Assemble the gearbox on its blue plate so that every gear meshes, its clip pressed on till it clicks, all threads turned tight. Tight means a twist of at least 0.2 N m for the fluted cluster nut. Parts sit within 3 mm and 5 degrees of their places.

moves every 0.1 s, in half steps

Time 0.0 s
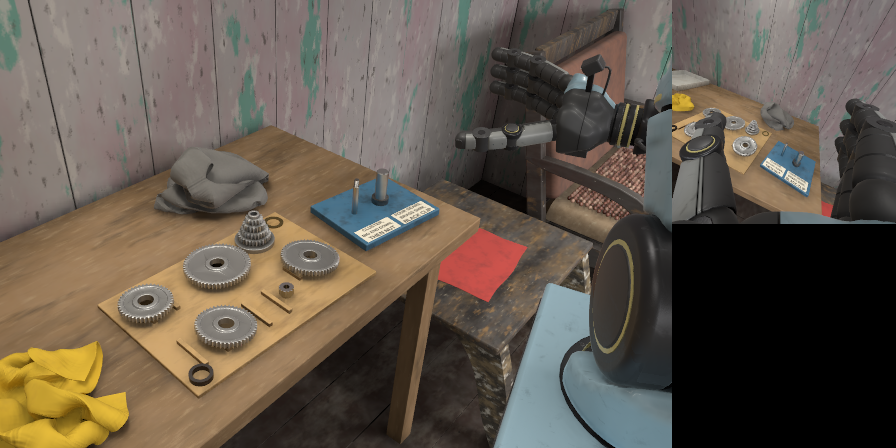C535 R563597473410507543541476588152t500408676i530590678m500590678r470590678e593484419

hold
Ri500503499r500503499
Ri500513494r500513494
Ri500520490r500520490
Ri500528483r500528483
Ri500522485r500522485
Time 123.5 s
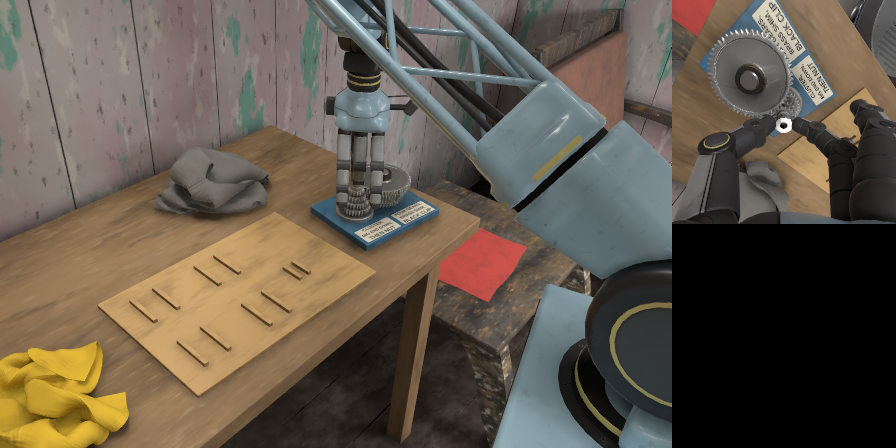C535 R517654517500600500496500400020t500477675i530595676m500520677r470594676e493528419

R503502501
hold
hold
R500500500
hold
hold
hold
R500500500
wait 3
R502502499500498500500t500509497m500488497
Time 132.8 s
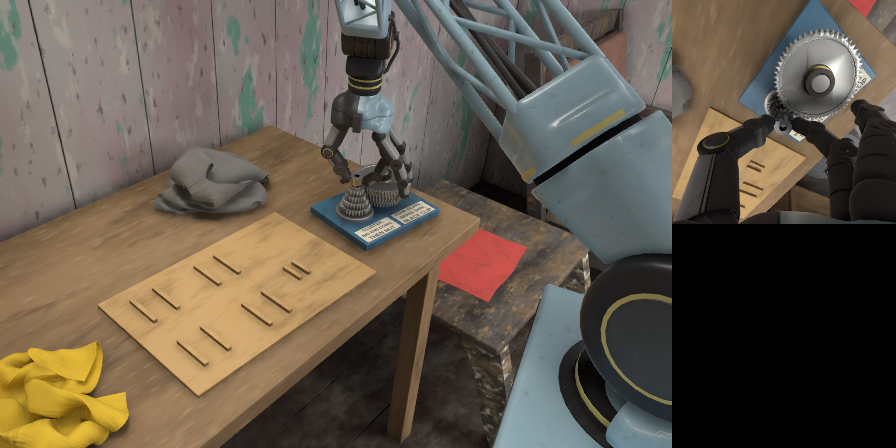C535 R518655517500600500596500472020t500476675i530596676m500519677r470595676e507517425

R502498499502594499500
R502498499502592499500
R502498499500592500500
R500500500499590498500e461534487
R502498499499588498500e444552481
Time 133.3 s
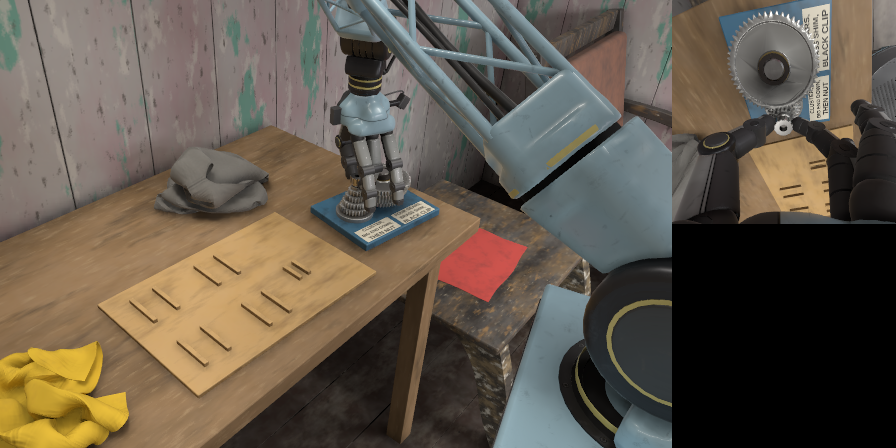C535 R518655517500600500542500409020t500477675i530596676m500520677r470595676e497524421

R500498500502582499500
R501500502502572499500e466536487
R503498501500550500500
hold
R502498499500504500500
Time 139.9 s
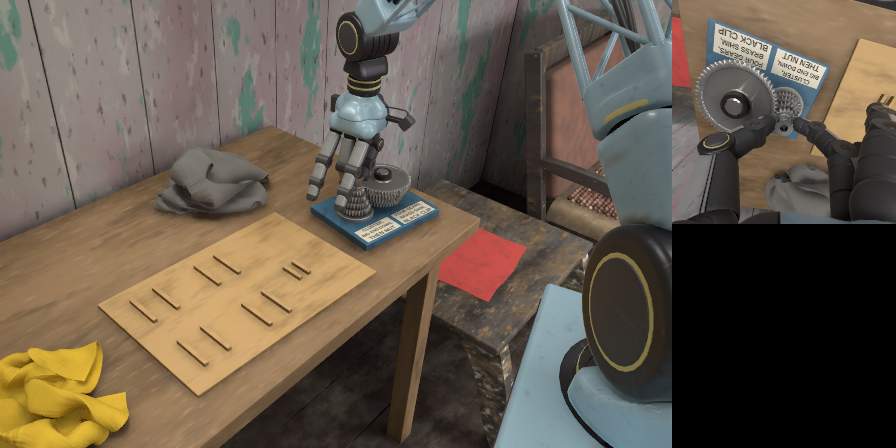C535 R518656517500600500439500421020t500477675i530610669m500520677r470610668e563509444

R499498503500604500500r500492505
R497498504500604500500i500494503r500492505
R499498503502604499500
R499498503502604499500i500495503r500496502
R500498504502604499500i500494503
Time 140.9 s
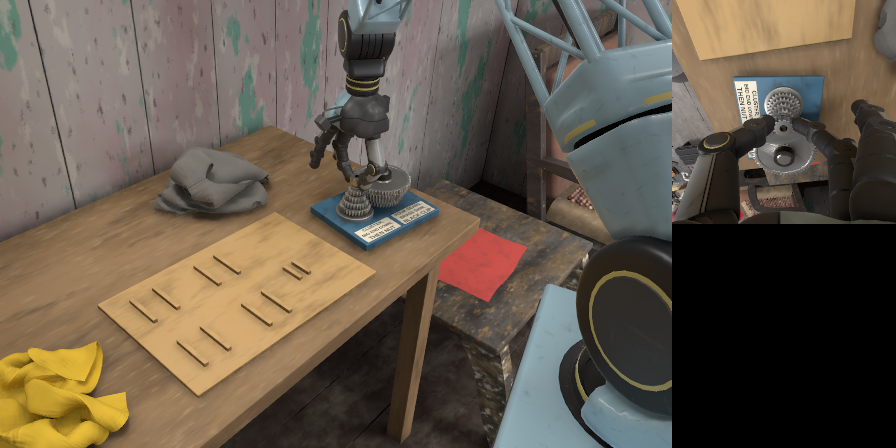C535 R517656517500600500447500585020t500477676i530596676m500520677r470597676e537507436

R505498504500602500500
R505498502501602497500
R505498502501604497500
R505500502502602499500
R505500502502600499500
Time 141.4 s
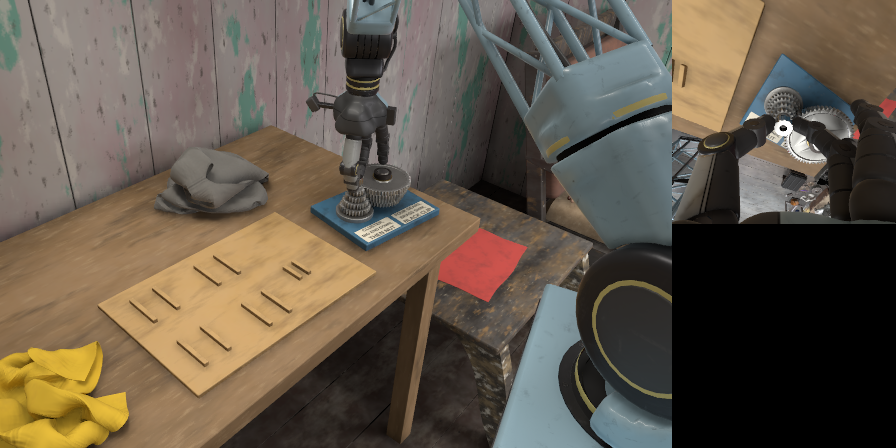C535 R517656517500600500538500593020t500476676i530596676m500520677r470597676e525509431

R506498499500598500500
R504498500499598498500t500511496i500499500m500485495
R504498500501600497500
R504500498501600497500
R504498498502598499500
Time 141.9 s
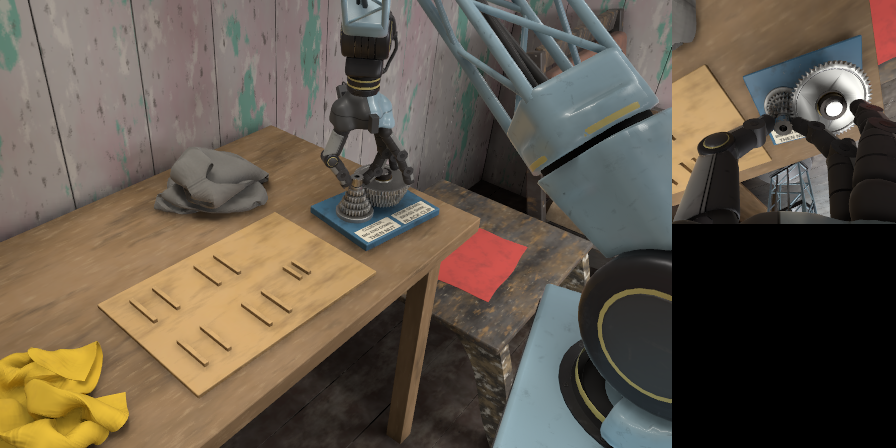C535 R517656517500600500596500526020t500476676i530595676m500520678r470597676e513514427

R504500498500596500500
R504500498500594500500
R504498498499594498500
R502498499501594497500
R501498497501592497500
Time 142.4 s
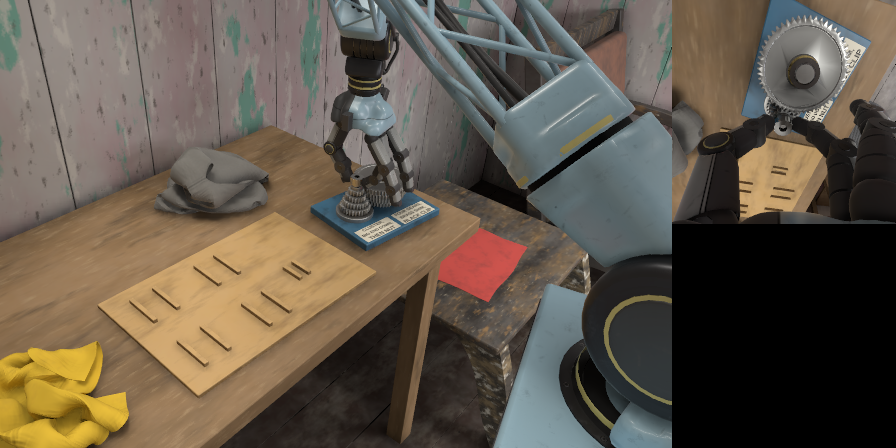C535 R518656517500600500582500442020t500476676i530595676m500519678r470597676e503520424

R501498497502592499500e460530485
R500500500500590500500
R500500500500590500500
R500498500500584500500
R500498500502574499500
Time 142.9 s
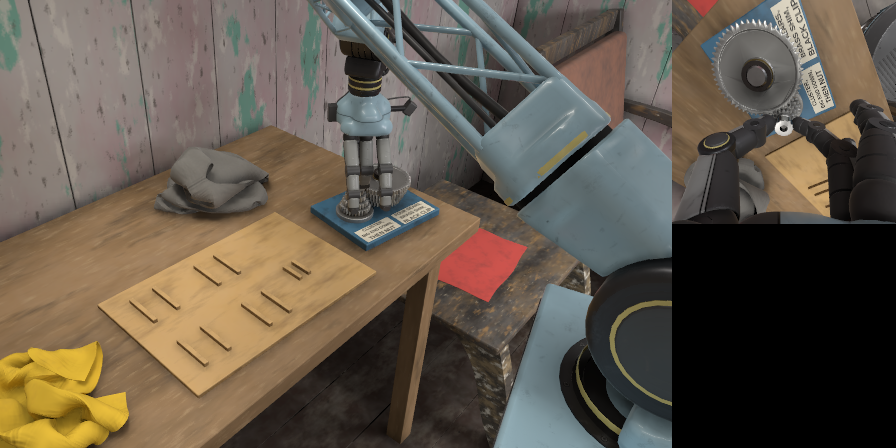C535 R518656517500600500513500401020t500477675i530595676m500520678r470597676e494528420

R500498500502552499500
R500498500500524500500
R500500500500506500500
hold
R500498500
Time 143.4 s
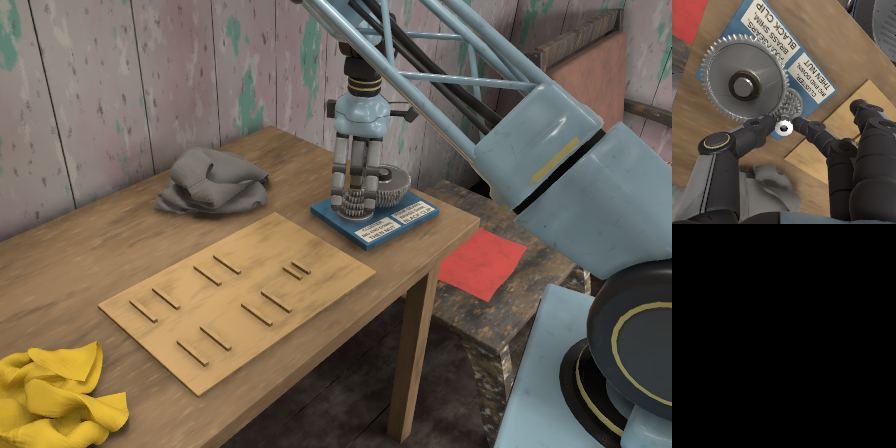C535 R518656517500600500489500401020t500477675i530595676m500520678r470597676e492530419

R500498500500498500500t500505498m500492497
R500498500500494500500t500501500m500499500
R500498500500486500500t500499500m500501500
R500498500500474500500
R500500500500456500500t500499500m500500499e509492504
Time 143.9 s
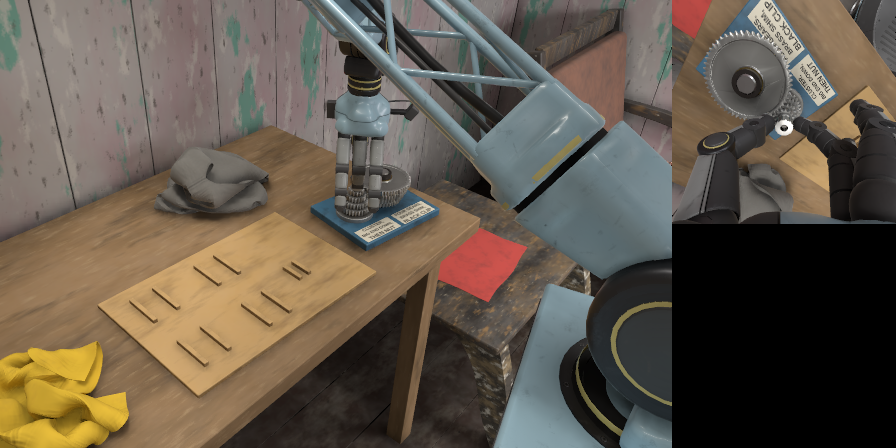C535 R518656517500600500500500400023t500476676i530595676m500522678r470597676e493528420

R500500500500432500500t500499500m500501500
R500500500500416500500t500496500m500503500
R502498499498410501500m500503500
R502500499498410501500
R500500500500408500500t500499500i500515492r500513492
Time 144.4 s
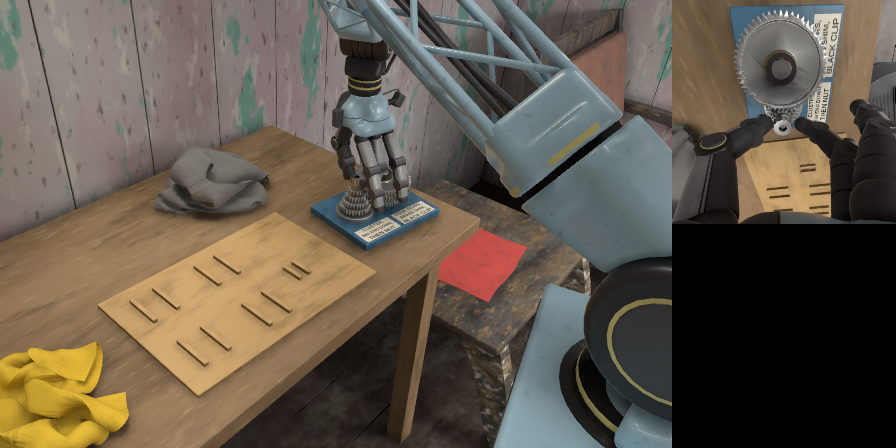C535 R518656517500600500567500426030t500472676i530595676m500525678r470597676e500522423

R500500500500408500500i500520489m500501500r500517490
R500498500498408501500i500520488r500516490
R500500500498406501500i500516489r500516489
R500498500501404502500i500511491r500512491e534478513
R500500500501404502500
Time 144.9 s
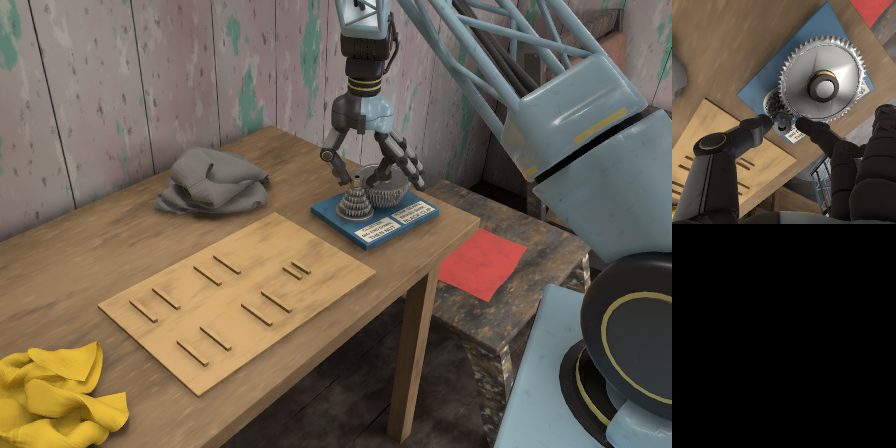C535 R518656517500600500600500503031t500472676i530620661m500526678r470621661e510516426

R498500501498404501500i500504496
R501500502498404501500r500502498
R500498500498402501500
R499498498500400500500
R500500500500400500500r500503497
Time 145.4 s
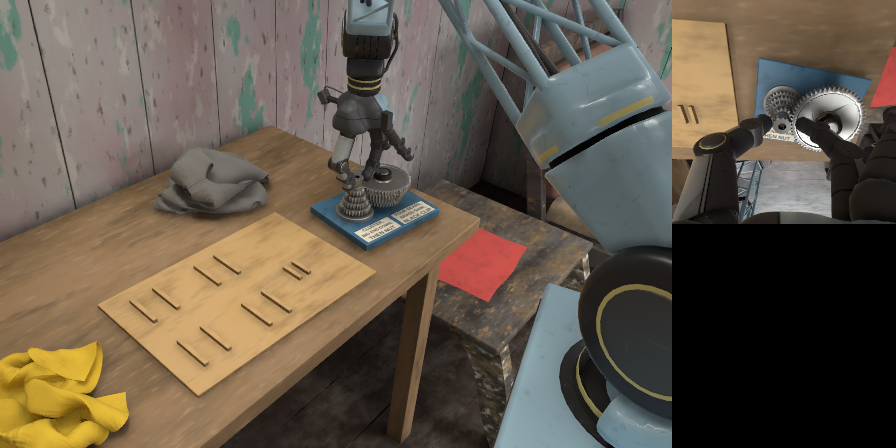C535 R518656517501600500559500581031t500472676i530624657m500526678r470622659e521511430

R500500500498400501500
R500498500499400503500
R500498500499400503500
R500500500500400500500
R500500500500400500500
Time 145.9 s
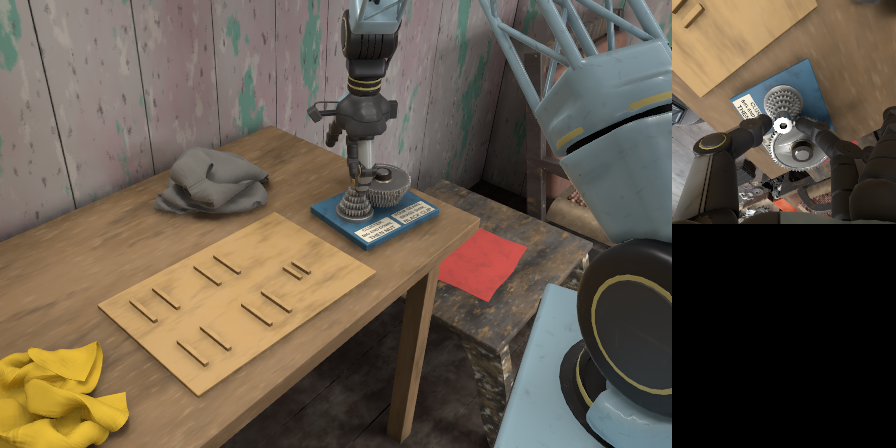C535 R518656517500600500470500595031t500472676i530624657m500526678r470622659e533507434

R499500498498398501500
R500500500498396501500
R500500500498394501500
R499500498498396501500
R500498500500396500500
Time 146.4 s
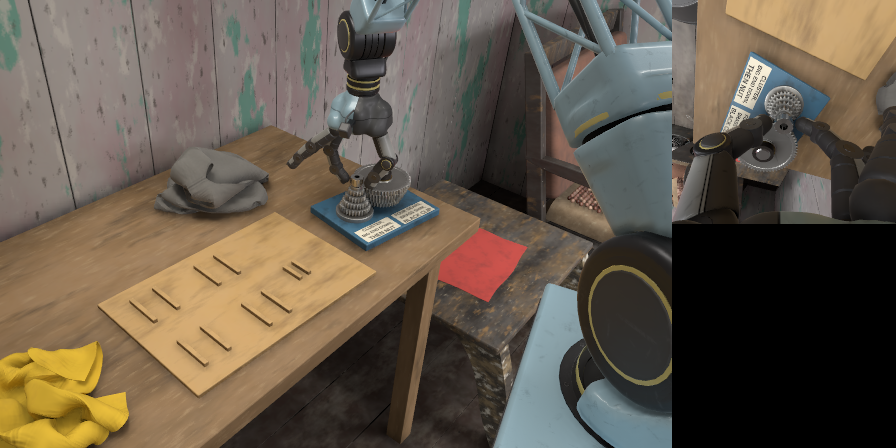C535 R517656517500600500404500529031t500472676i530624657m500526678r470622659e546507439

R500500500500396500500
R500500500498396501500
R502500499498398501500
R502500499499400503500
R499500498499400503500
